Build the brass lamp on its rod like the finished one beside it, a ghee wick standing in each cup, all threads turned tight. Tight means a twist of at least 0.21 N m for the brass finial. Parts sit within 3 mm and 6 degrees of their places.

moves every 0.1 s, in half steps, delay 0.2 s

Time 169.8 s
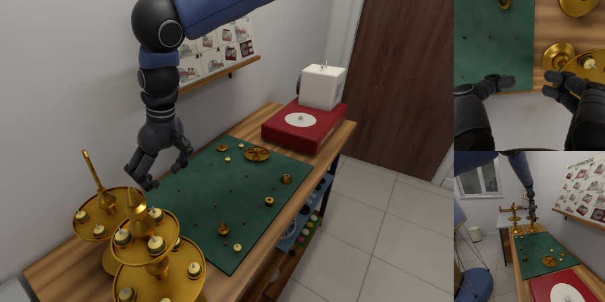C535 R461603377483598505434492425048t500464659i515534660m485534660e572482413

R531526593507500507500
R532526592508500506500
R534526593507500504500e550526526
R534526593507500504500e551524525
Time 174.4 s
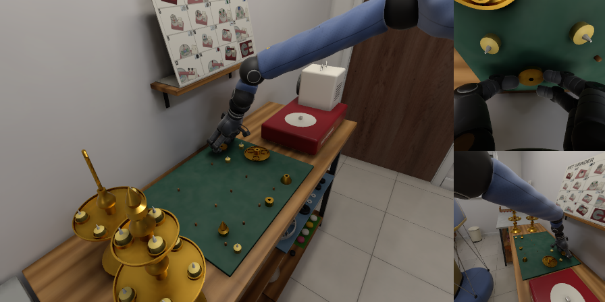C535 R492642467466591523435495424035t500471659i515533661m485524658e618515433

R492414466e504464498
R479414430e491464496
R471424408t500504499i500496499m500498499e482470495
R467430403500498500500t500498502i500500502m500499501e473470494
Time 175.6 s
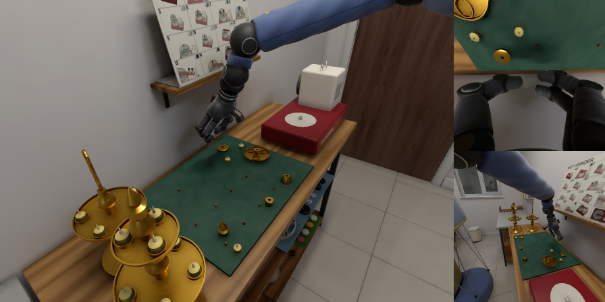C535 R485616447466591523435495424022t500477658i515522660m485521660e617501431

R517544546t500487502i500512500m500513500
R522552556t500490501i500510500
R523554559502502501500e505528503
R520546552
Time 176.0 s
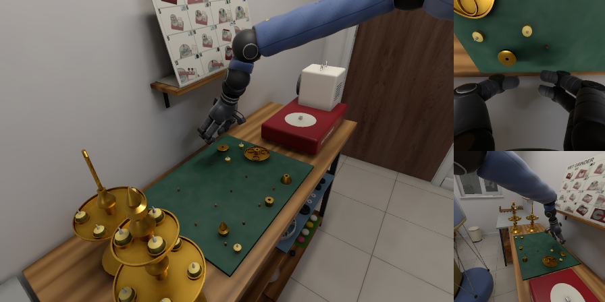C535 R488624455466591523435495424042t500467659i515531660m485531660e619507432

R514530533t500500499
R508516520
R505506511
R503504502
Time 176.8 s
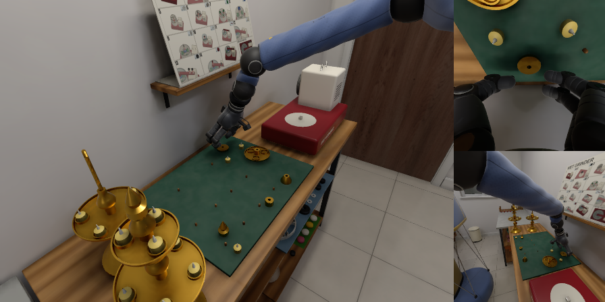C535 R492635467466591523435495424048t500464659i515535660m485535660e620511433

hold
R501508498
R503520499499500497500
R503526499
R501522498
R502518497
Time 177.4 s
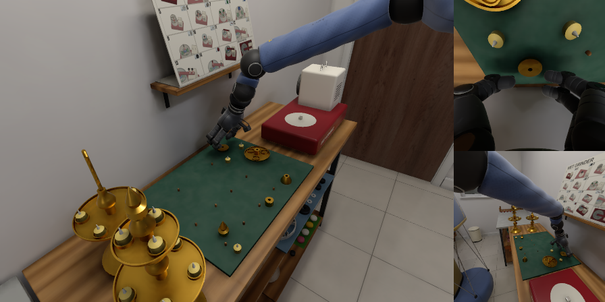C535 R493637467467591523435495424048t500464659i515535660m485535660e619512433

R502512497
R501504498
hold
hold
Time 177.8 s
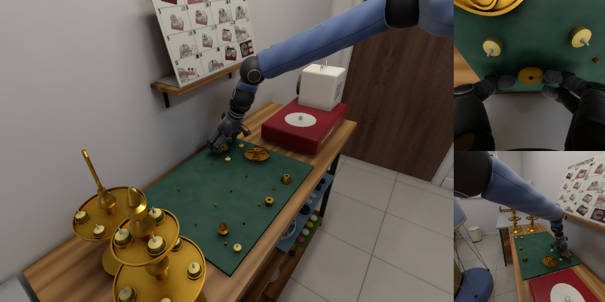C535 R493642467467592523435496424048t500464659i515535660m485535660e618514433

Rt500504500m500496500
Rt500512500m500488500
Rt500511500
Rt500504500i500499500m500497500
Rt500499499i500496499m500502499
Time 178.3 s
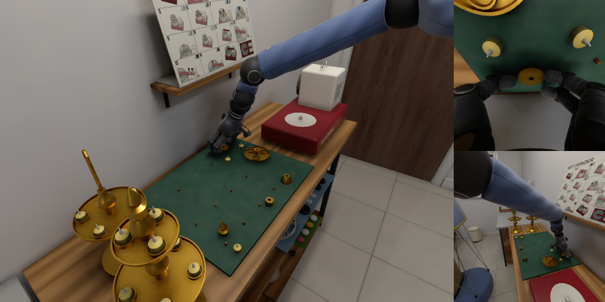C535 R493643467467592523435496424042t500468659i515535660m485531661e618515433

Rt500501497i500493498m500501498
Rt500505497i500492498m500497498
hold
Rt500507497i500493498m500497499
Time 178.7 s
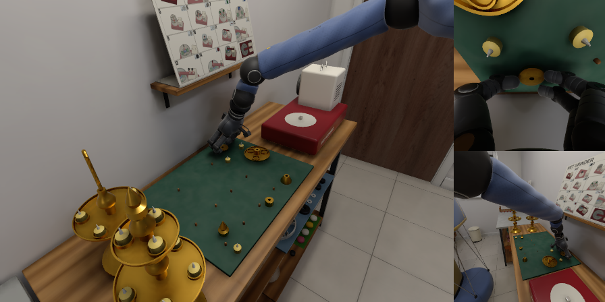C535 R493643467467592523435496424037t500471658i515534660m485527660e618515433

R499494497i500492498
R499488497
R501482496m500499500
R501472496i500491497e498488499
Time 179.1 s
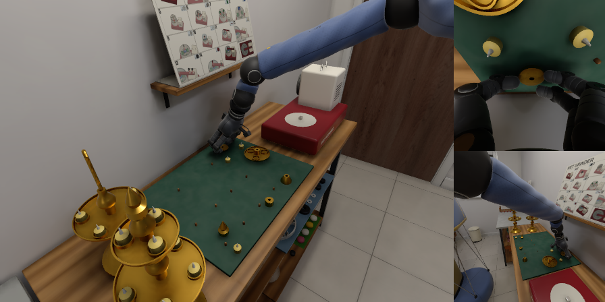C535 R493642467467592523435496424034t500472658i515534660m485523658e618515433

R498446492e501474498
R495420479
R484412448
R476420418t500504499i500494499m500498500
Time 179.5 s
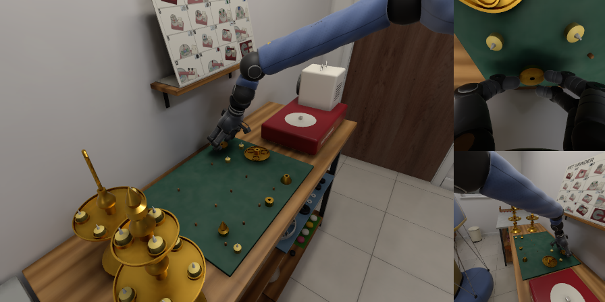C535 R492634466467591523435496424032t500473658i515533660m485522658e620509432

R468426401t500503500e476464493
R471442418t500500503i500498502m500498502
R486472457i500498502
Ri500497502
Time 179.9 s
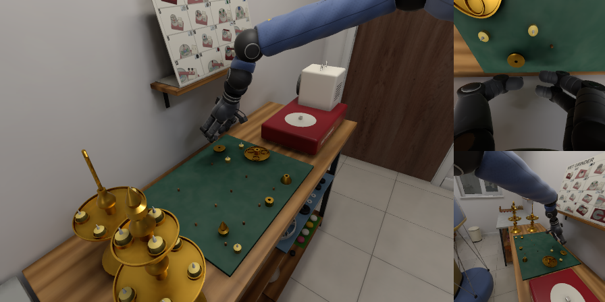C535 R488619451466591524435495424021t500479656i515524658m485521658e618503432

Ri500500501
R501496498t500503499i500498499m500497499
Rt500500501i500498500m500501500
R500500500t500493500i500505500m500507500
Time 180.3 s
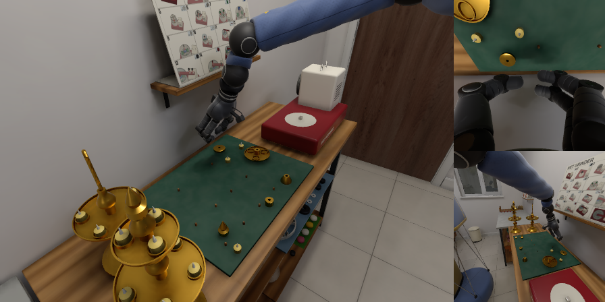C535 R486616447467591523435496424021t500478658i515523660m485520660e617501431

R504514512t500484501i500513500m500515500
R505528528m500513500
R509544544t500492500i500508500
R509552554
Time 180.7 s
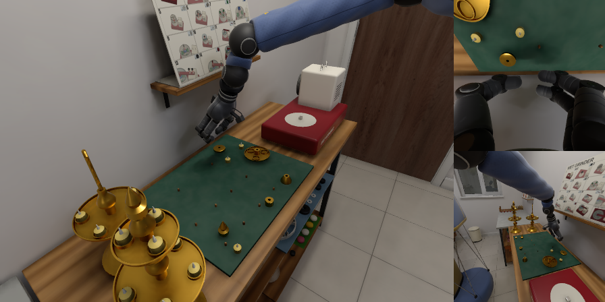C535 R486617448467592523435496424031t500472659i515526660m485526660e616502431

R510556557t500499500e496532502
R510548550502500504500e496526502
R508532534e496524502
R504516519
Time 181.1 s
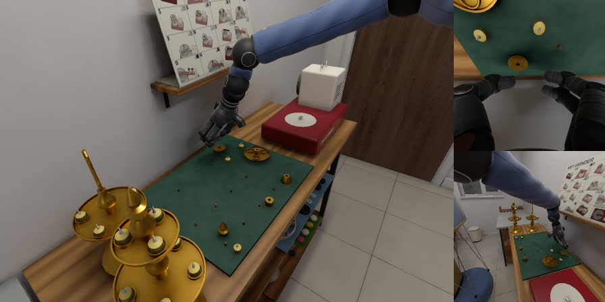C535 R488629459467592523435496424048t500464659i515534660m485534660e616508432

R502506508
R502502504
hold
R501498498
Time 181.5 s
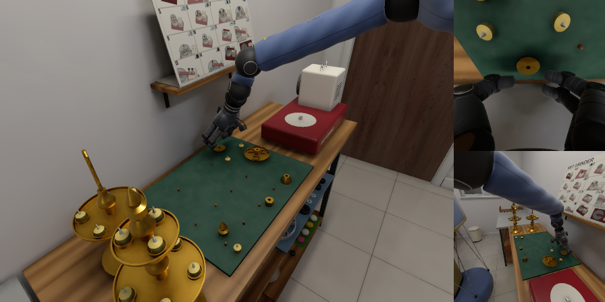C535 R489635465466591523435495424048t500464659i515534660m485534660e616511432

hold
hold
R501508498
R503520499
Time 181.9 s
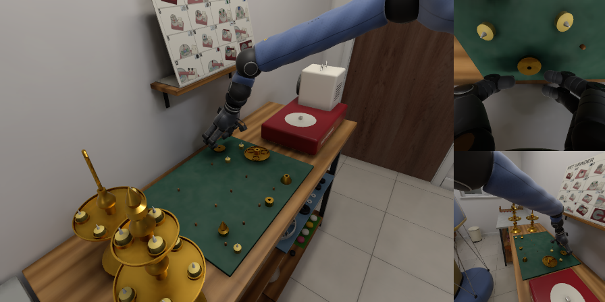C535 R489635466466591524435495424048t500464659i515534660m485534660e616511432

R503526499498502499500
R503526499
R502520497
R499512497
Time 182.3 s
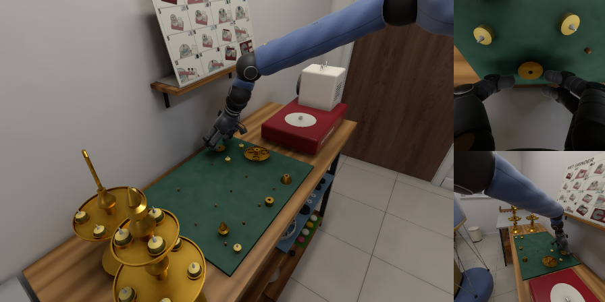C535 R489639466467591523434495425048t500464659i515534660m485534660e615513432

R499504497
hold
hold
Rt500504500m500496500
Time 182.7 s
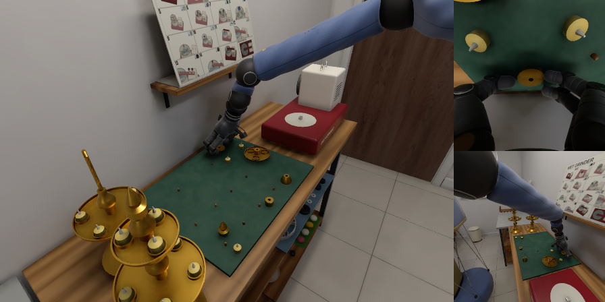C535 R489643466467591523434495425048t500464659i515534660m485534660e615515432

Rt500512500m500488500
hold
Rt500504500m500497500
Rt500499498i500496499m500503499
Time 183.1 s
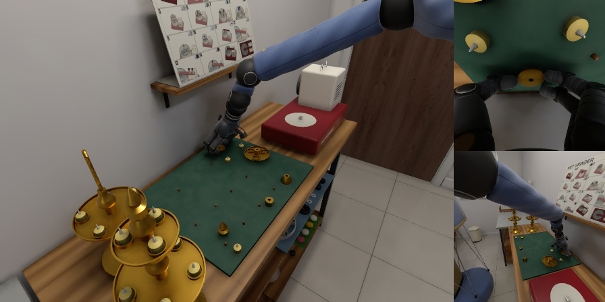C535 R489643466467591523434495425036t500472659i515535660m485525660e615515432

hold
Rt500501498i500493499m500500499
Ri500495500m500499500
Rt500503500
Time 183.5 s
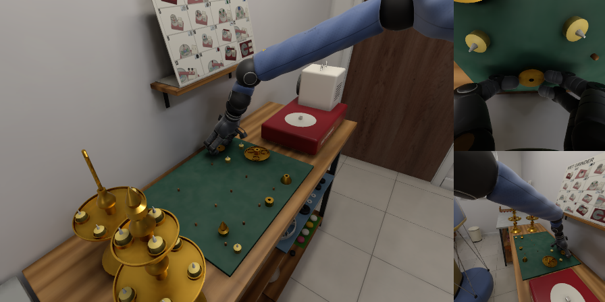C535 R489643466467591523434495425038t500470658i515534660m485528659e615515432

R501492498
R501488498
R499482497i500496499
R498474496
R498448492e498476499
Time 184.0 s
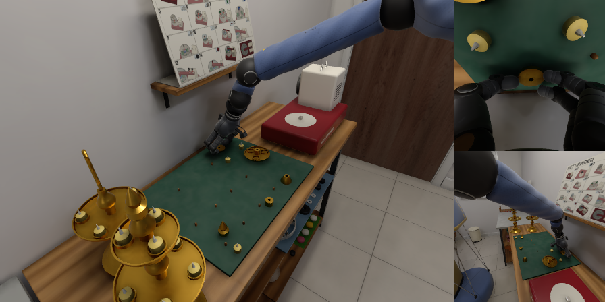C535 R489643466467591523434495425037t500471659i515533660m485527659e615515432

R496422481m500499500
R486414449t500503499i500498499m500498500
R480422423501498498500t500501501i500497501m500498501
R483452443t500502501i500496501m500496501
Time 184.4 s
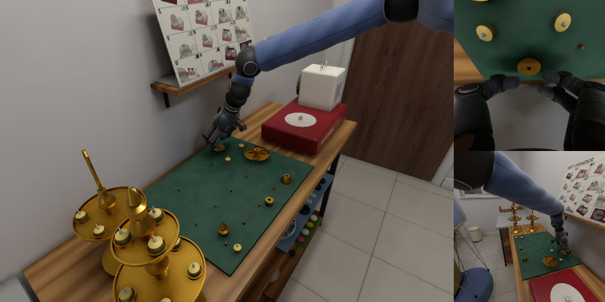C535 R488632464466591523434495425033t500473658i515530659m485526659e617510432

R494484477t500502501i500496501m500496501
R499498497t500503500i500495500m500496500
Rt500503500i500495500
Rt500500499i500498499
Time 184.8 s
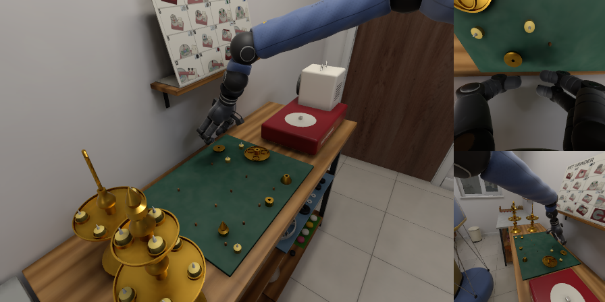C535 R485622454467591524435496424027t500475659i515526660m485523660e616505432

Rt500497500i500502500m500504500
R503506507t500488500i500511500m500512500
R507520519t500488500i500512500m500513500
R509536533t500491500i500509500
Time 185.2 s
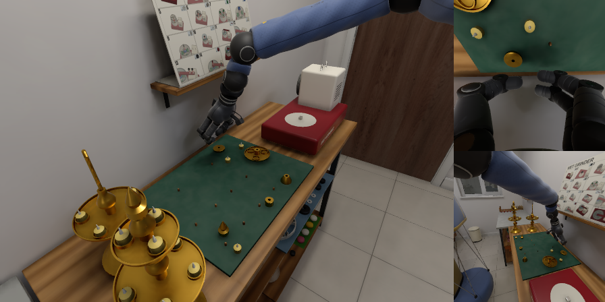C535 R485622454467591523435496424023t500476658i515523660m485521660e616505432

R511548544t500496501
R512542539t500499500
R508526524
R505512511
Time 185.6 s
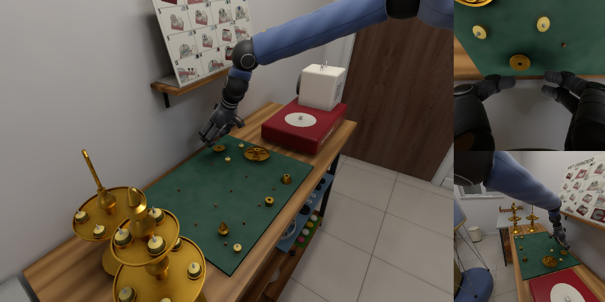C535 R487632463467592523435496424048t500464659i515534660m485534660e616511432

R501504506
R502500501
hold
R501498498
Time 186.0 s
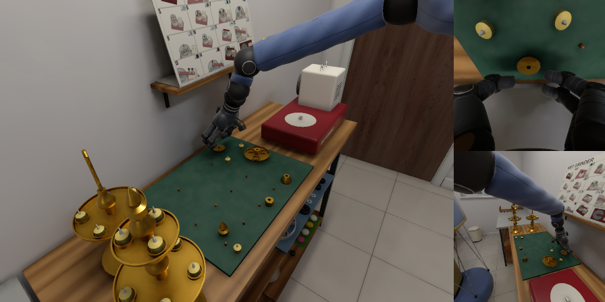C535 R488635466467591523435495424048t500464658i515534660m485534660e616512432

hold
hold
R504508498e496508499
R506520499501502503500e490512500
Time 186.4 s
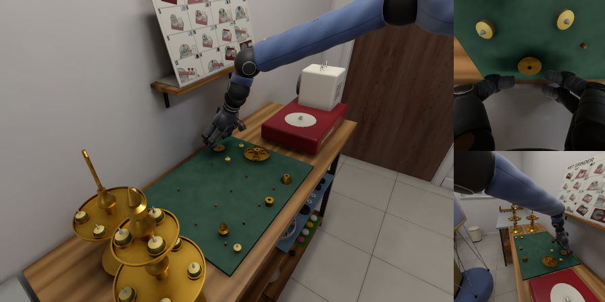C535 R488635466467591523435496424048t500464658i515534660m485534660e616513432

R503526499
R501524498
R501518498
R499512497
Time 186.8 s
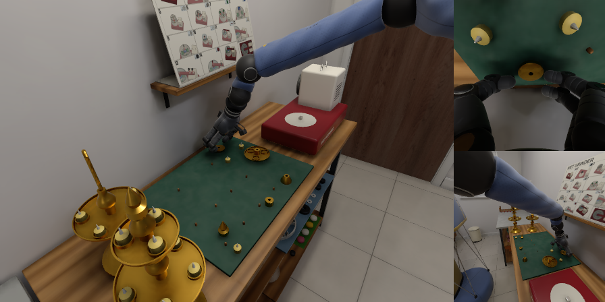C535 R489640466466591524434495425048t500464658i515534660m485534660e616514432

hold
hold
hold
R501498498
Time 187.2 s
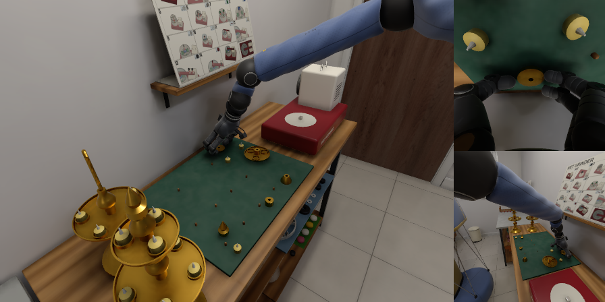C535 R489643466466591524434495425048t500464658i515535660m485534660e615516432

hold
hold
R503498499
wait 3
Rt500508500i500491500m500492500
Rt500511500i500487500m500488500
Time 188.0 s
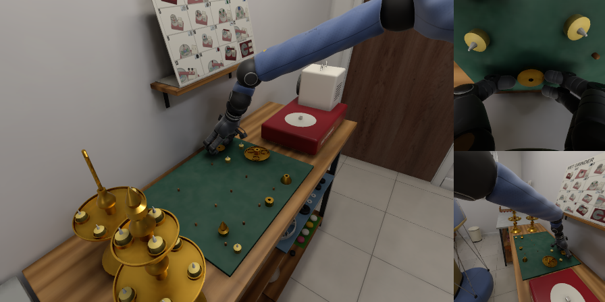C535 R489643466466591523434495425048t500464658i515535660m485534660e615516432

Rt500511500i500500501m500488500
Rt500501499i500500499m500502499
Rt500502497i500497498m500504499
hold
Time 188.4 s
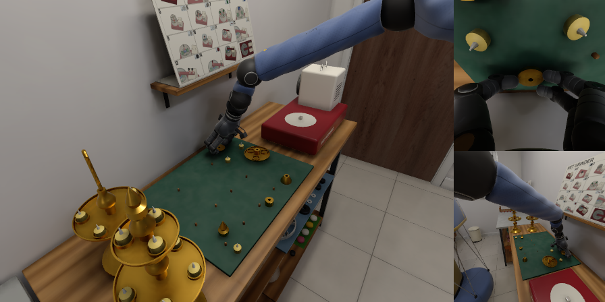C535 R489643467466591523434495425036t500471660i515534661m485524660e615516432

R499498497t500503499i500493499m500499500
Ri500494499
R499496497t500504499
R499492497t500505498i500494499m500499499
R499486497
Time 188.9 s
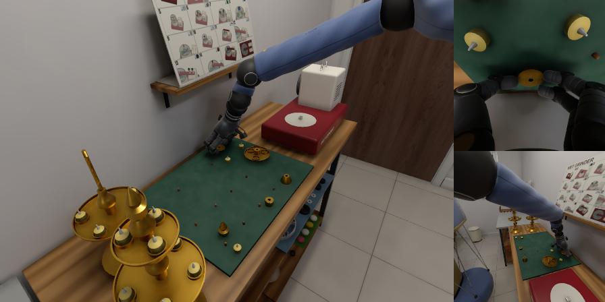C535 R489643466466591523434495425038t500469659i515533660m485527659e615516432

R499480497
R499460494t500503499i500495499m500501501
R498432489
R494414467t500503499i500494498e501460498
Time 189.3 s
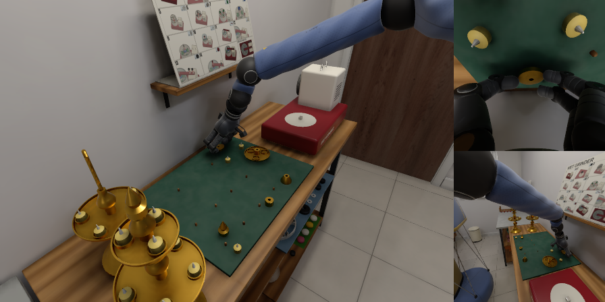C535 R489639466466591524434495425036t500470658i515532661m485526659e616514432

R484416434t500504499i500496499m500498500
R472422409499498497500t500504499i500497499m500497499
R476444418t500502501i500496501m500496500
R488470458t500502501m500496500
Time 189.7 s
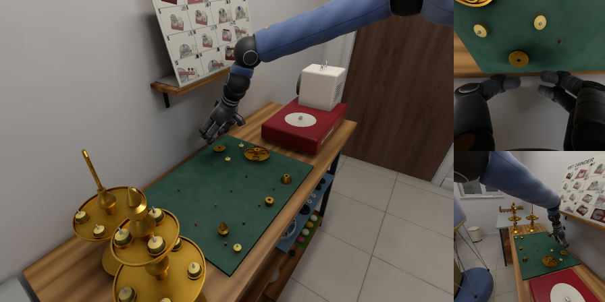C535 R486624457465591524434495425029t500474657i515527659m485526659e618507432

Rt500502501i500496501m500496501
Rt500499500i500500501m500500501
R501496498500500500500t500502499i500498499m500498499
R503506507t500500499i500500499m500500499
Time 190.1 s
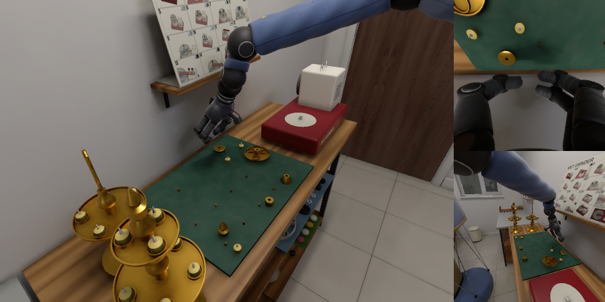C535 R484618449466591523435495424023t500477658i515523660m485521660e615504431

R508524524t500495500i500505500m500506500
R515546546t500488502i500511501m500512501
R519564564t500488501i500511501m500512501
R520560560e501534503
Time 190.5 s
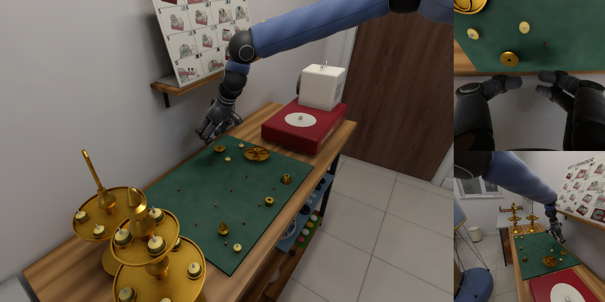C535 R485622453466591523435495424028t500474658i515525660m485524659e616506432

R514538541m500504500e502522501
R508516520e497512501
R506506509e497512501
R502502504e500512500
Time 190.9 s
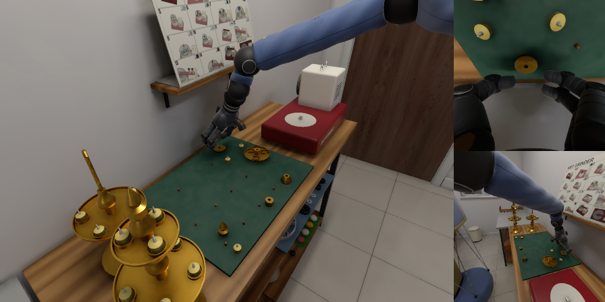C535 R488634465467591523435495424047t500464658i515534660m485534660e616512432

R502502501e496508499
hold
hold
hold
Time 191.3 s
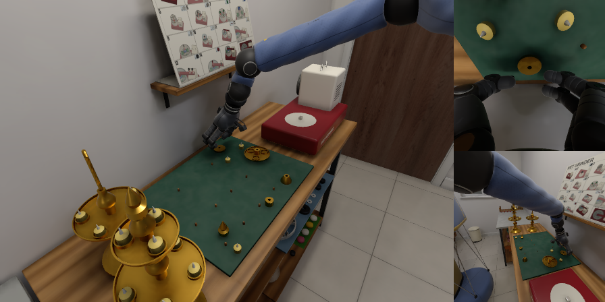C535 R488636466466591523435495424048t500464658i515534660m485534660e616512432

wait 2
R501498498
R504508498
R506518499
R504524498
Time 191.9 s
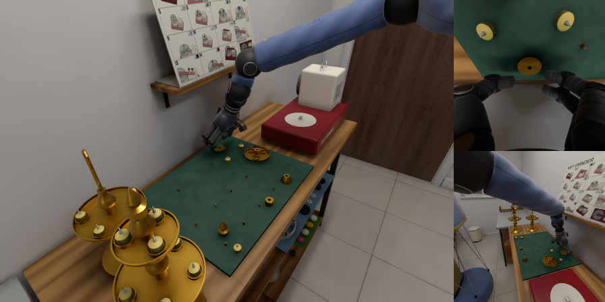C535 R489636466466591523435495424048t500464658i515534660m485534660e616512432

R501524498
R499518497
R502512497
R502504497
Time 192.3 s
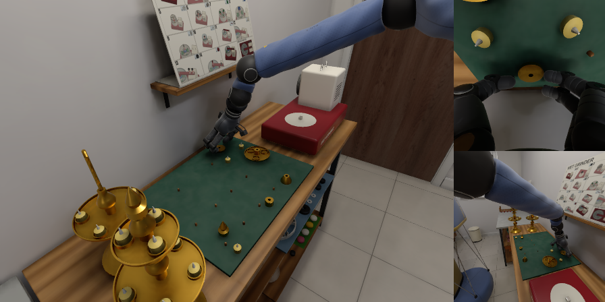C535 R489642466466591523435495424048t500464658i515534660m485534660e616516432

hold
hold
Rt500504500i500496500m500496500
Rt500511500i500488500m500488500
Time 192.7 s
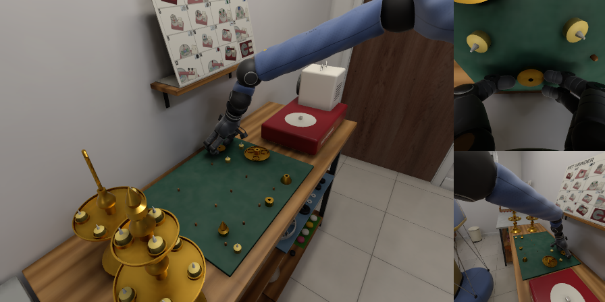C535 R489643466466591523435495424048t500464658i515534660m485534660e616516432

Rt500511500i500488500m500488500
Rt500501500i500500499m500501500
Rt500503497i500497497m500503499
hold
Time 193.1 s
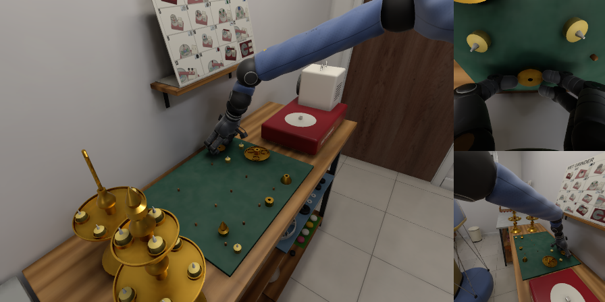C535 R489643466466591523435495424037t500469660i515531662m485526660e616516432

R499498497t500504498i500495498m500499499
Ri500495499
hold
R501494498
R501488498
R499482497t500505499i500494499m500499500
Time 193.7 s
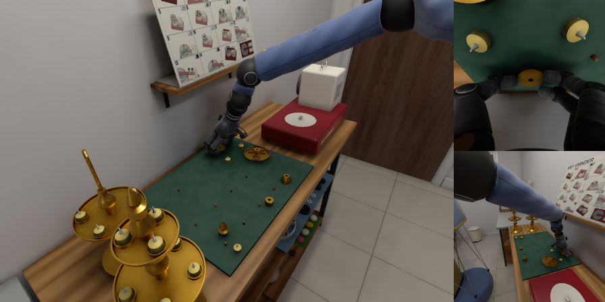C535 R489643466466591523435495424038t500469658i515532660m485527659e616516432

R501474496t500505498i500493498m500498499
R500448493t500504499i500494498m500499500e503478499
R495424482e506468499
R485414451t500501500i500499500m500499500e497468498
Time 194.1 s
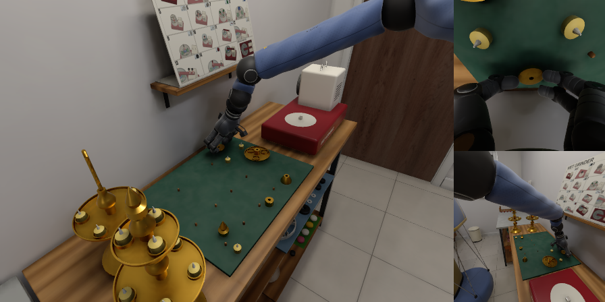C535 R489640466466591523435495424033t500472658i515529660m485527659e616515432

R485434437t500502501i500497501m500496501e488474497
R490466462
Rt500503501i500496501m500496501
Rt500499500i500500501m500500501
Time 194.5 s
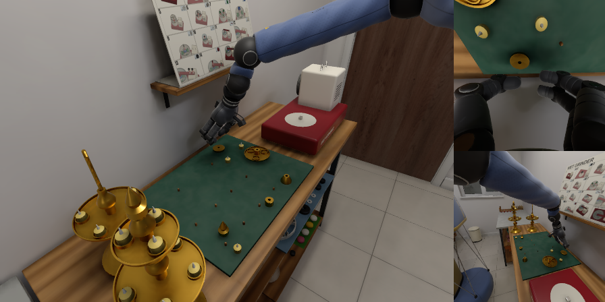C535 R487625458466591524435495424029t500474658i515526659m485525659e618507432

R499498497t500502499i500498499m500498499
Rt500502500i500497500m500498500
R501496496t500501500i500498499m500498499
R504504505t500498500i500501500m500501500
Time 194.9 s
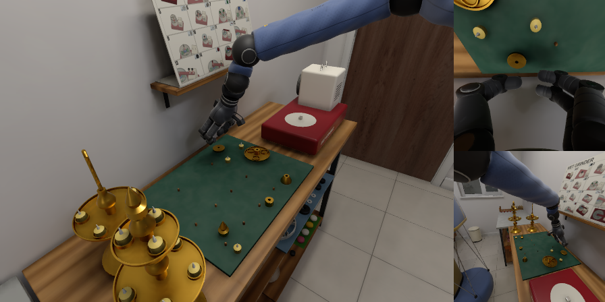C535 R486624457466591523435495424024t500476658i515523660m485522660e617507432

R504516515t500492500i500507500m500507500
R505530528t500489501i500512501m500512501
R505538535t500490500i500511500m500512500
R505532528m500508500
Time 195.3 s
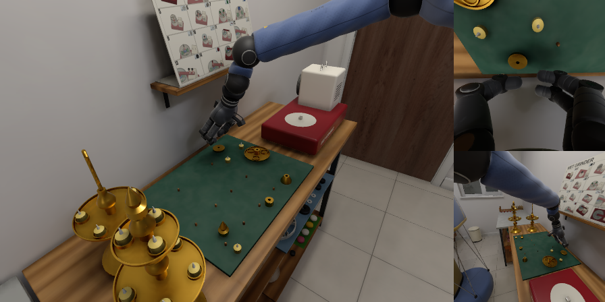C535 R487626458466591523435495424026t500474658i515523660m485523660e617508432

R505520518t500497501
R503508509t500499500
R502502504
R502500501
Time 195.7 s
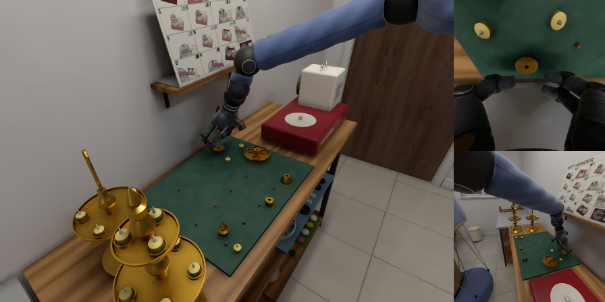C535 R488634465467591523435495424047t500465658i515534660m485534660e616512432

hold
R501498498
hold
hold
